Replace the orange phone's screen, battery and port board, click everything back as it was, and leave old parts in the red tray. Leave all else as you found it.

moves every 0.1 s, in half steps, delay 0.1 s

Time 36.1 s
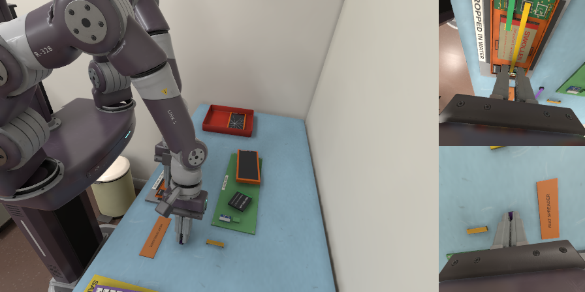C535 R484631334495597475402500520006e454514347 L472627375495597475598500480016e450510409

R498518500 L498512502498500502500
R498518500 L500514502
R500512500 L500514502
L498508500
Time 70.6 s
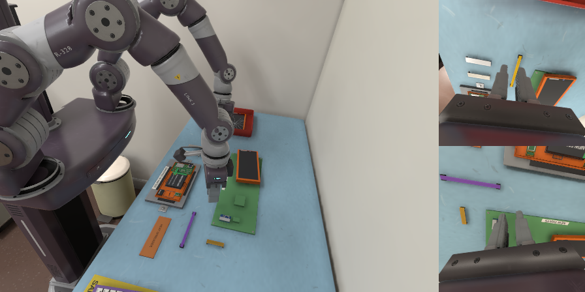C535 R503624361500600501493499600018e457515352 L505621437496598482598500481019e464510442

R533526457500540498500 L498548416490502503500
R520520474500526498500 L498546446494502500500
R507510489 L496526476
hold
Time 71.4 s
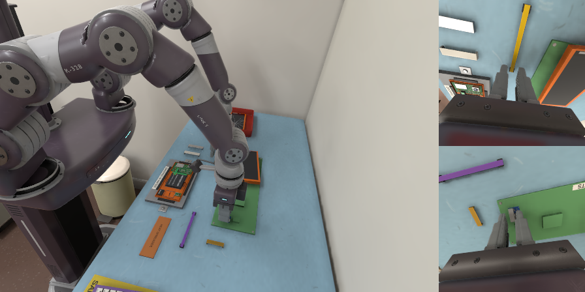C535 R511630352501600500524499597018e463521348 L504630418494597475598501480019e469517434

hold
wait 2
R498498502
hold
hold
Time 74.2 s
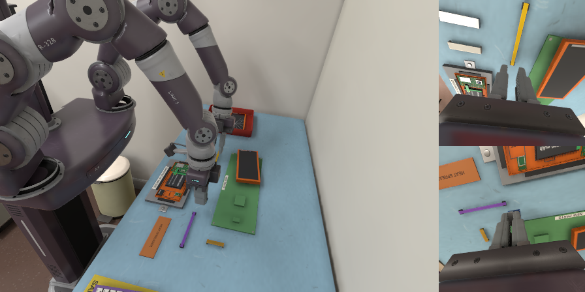C535 R491624360501600500522500597009e451510352 L504626419494597475598500480019e467514434

R407514541502498502500 L498518500
R426518531 L498508500
R449518522
R473512510
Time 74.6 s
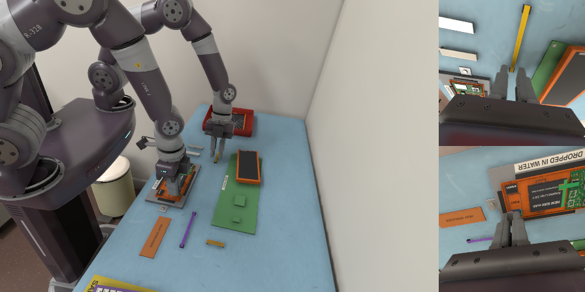C535 R472627369501600500521500598009e443507358 L504631419494597475598500480019e469517434

R492502503500498500500
hold
R498498500
R498500500
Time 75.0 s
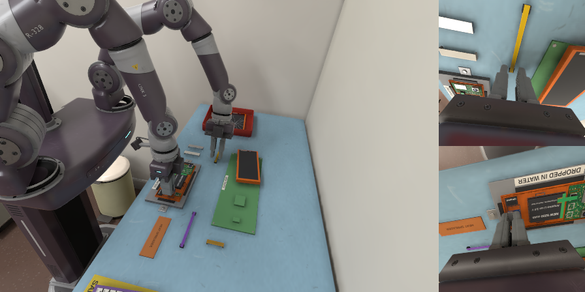C535 R469628370501600500520500598009e442507359 L504631418494597475598500480019e469517434

R498506500 L498504500
R498512500500502500500 L498510498
R498514500 L500514498
R498514500 L500512498
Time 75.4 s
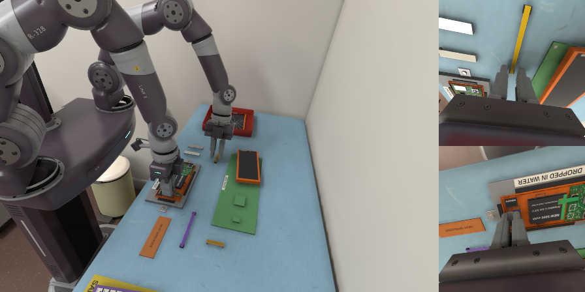C535 R469630370501600500521500598009e443508360 L504632418494597475598500480019e470518434

R498516500 L498508500
R498518500
R498520500 L498500500502498500500
R500520500
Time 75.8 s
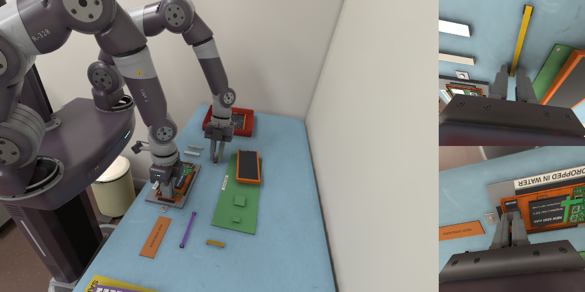C535 R469632370501600500521500598009e445509360 L504634418495597475598500480019e471519434

R500512500 L500498500500500500500
R500504500
R500502500
hold
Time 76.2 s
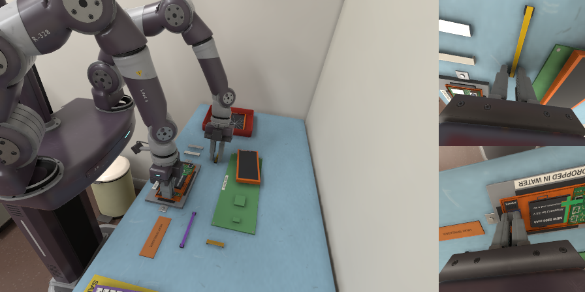C535 R469632370501600500521500598009e444510360 L504634418495597475598500480019e471519434

hold
R498498500
hold
hold
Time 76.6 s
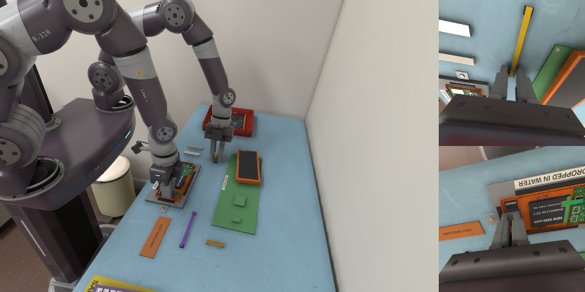C535 R469632370501600500521500598009e444509360 L504634418495597475598500480019e471519434

hold
R498498500500500500510 L498498498500500500481
R498498500500500500508
hold
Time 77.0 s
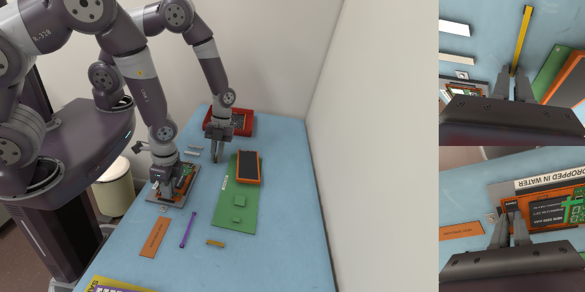C535 R469632370501600499521500598018e444509360 L504634418495597475598500480006e471519434

hold
R498492498 L498492500
R500476498 L498476500
R502466496502494502503 L496462494
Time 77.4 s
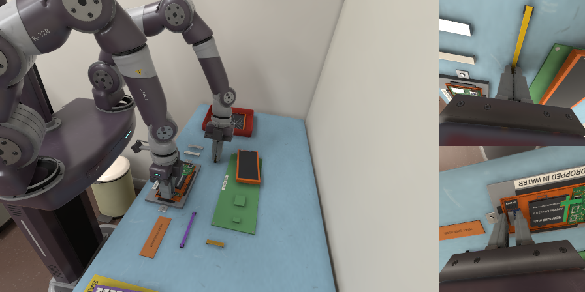C535 R469630370501600500521500598017e444509360 L504633418494597475598501480006e471519434

R503474484500480504500 L485462481
R510486469500464506500 L471470464
R519488455499446508500 L458476445
R522488444497434510500 L449482434
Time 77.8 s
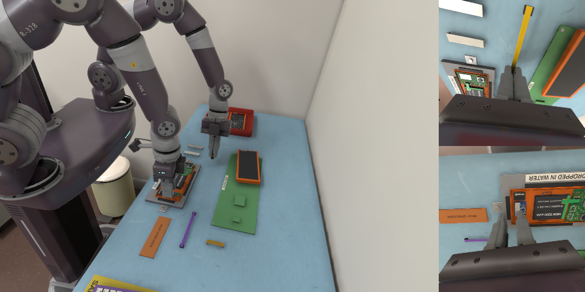C535 R471625366497600500501500600020e442506356 L500626413495597475598500480006e465513432

R522492440497428510500 L447490432
R522496440495428510500 L445496432
R522498442491428511500 L445498432
R522500442491428509500 L447498432
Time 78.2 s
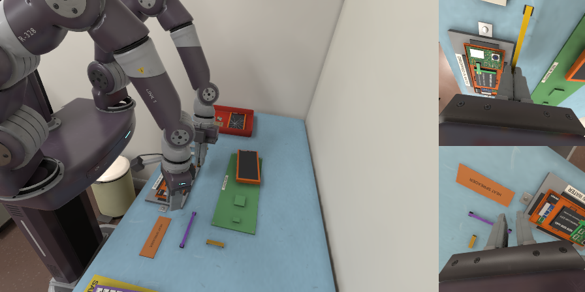C535 R476624353490599495451500587020e446507351 L489624398495597476598500480006e458509424

R522502440488428507500 L445500430
R522508442488428507500 L445502430
R522518444488430505500 L447508434
R520526450488438503500 L454512441
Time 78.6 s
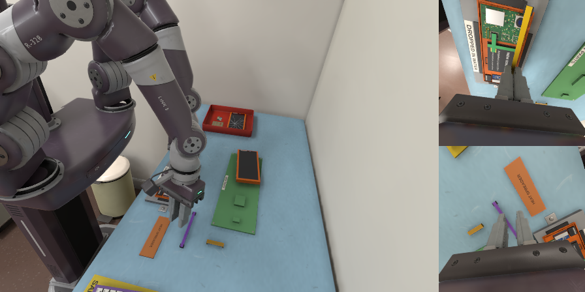C535 R481625341490598483413500550020e450509348 L478625383495597476598500480006e452508415

R515526465490454501500 L465514456
R509520479494470500500 L478510474
R503510492496486498500 L489504489
hold
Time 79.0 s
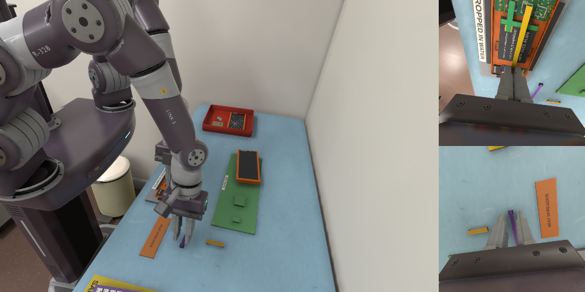C535 R484631334495597476402500522020e454513346 L472627375495597476598500480006e450510409

hold
R498498500
hold
hold
R498504500500500502500 L500504502
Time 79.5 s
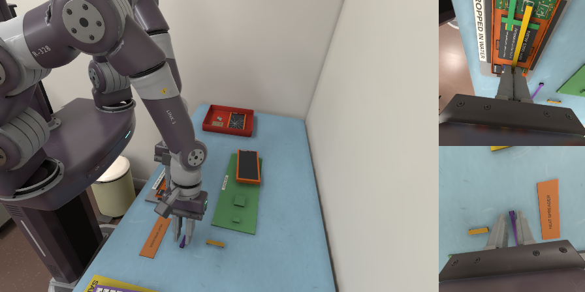C535 R484631333496597475402501521020e454513346 L472627375495597475598500480006e449510409

R498510500498498502500 L500512502498502500500
R498512500 L500514502
R498512500 L500514502
R498508500 L500512500
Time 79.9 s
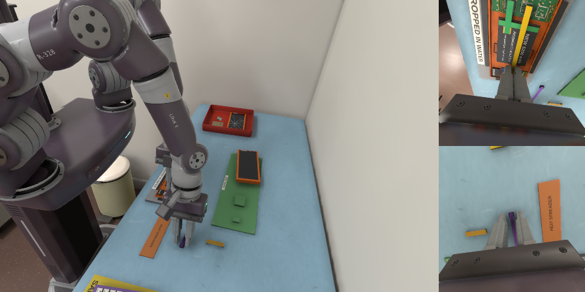C535 R484633333495596474402500520020e455515346 L472630375494597475598501479006e450512409

L498512500
R500500502 L498514500
hold
L500510500
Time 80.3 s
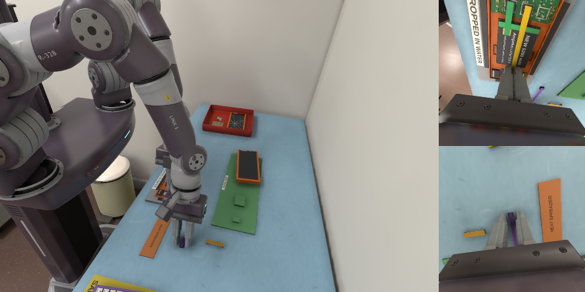C535 R484634334495596474402500520020e456516347 L472630375495596474598500480006e451513409

L500504500
L500502500
hold
hold
L498498500500500500500
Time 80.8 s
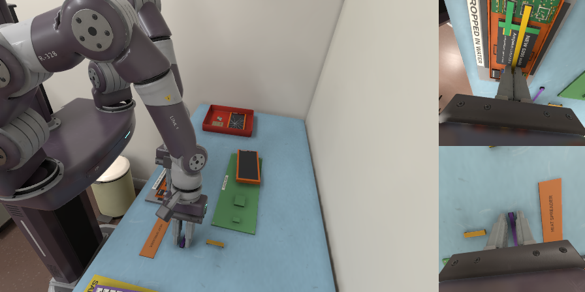C535 R484634333495596474402500520020e456516347 L472630375494596474598501479006e451513409

hold
hold
hold
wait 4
R498498500500500500480 L498498500500500500510
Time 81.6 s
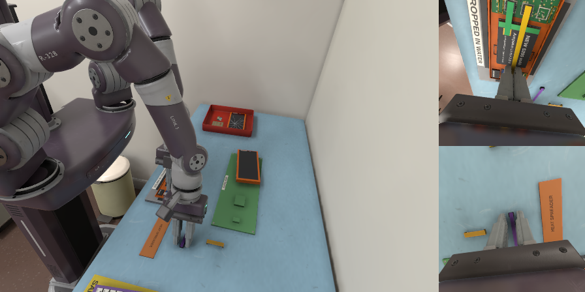C535 R484634333495596474402500520020e456516347 L472630375494596474598501479006e451513409

hold
hold
hold
L498498502
R498482500 L498484502500500498500
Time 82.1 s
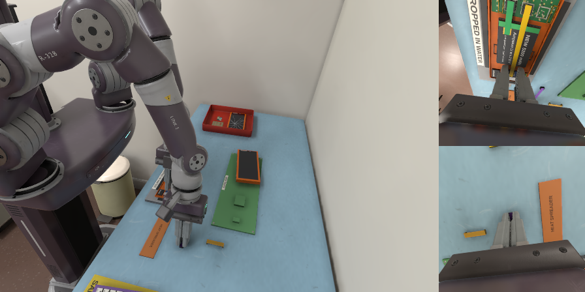C535 R484634333495596474402500520006e456516347 L472630375494596474598501479016e451513409

R498466502 L500468502502500498540
R493460519 L504468522504500498540
R489466541 L508482550508500499540
R485472569 L516490585512500497517
